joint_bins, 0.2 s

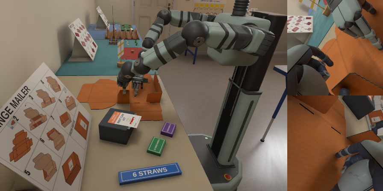R joints 98 16 49 85 14 -4 -78, 527 8 811, 1 1 -100, 44 90 2, 60, tips 13 -11 102, 13 86 105, 5 37 62, -8 34 55. L joints 103 14 21 62 -26 -33 -78, 614 83 861, 15 -12 -98, -15 98 -14, 30, tips 12 -10 91, 13 -69 92, 6 -37 62, -9 -34 55. Torso joints 719. Base. Camera 608 930 1318, -10 -86 -50, -99 10 4

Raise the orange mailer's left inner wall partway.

128 128 128 128 128 128 128 143 128 128 128 128 128 128 128 128 128 128 128 128 143 143 117 146 119 118 120 96 128 128 128 128 128 128 128 128 128 128 128 128 128 128 128 128
